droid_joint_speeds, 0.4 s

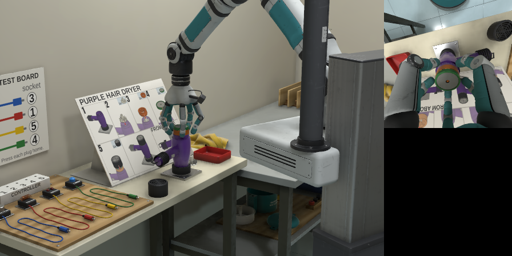R joints -8 38 94 0 48 -36, 630 85 154, 0 0 -100, 72 70 0, 63, tips 0 -39 147, 37 -12 147, 23 32 147, -23 32 147, -37 -12 147. Torso joints 777. Camera -1032 1162 706, 80 -54 -27, -56 -83 0

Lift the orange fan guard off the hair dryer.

[0.00, 0.01, -0.01, 0.00, 0.00, -0.04, 0.65, 0.000, 0.013, -0.001, -0.013, 0.005, 0.000, -0.006, -0.009, 0.000, 0.007, -0.010, 0.000, 0.012, 0.005, 0.000, 0.000]
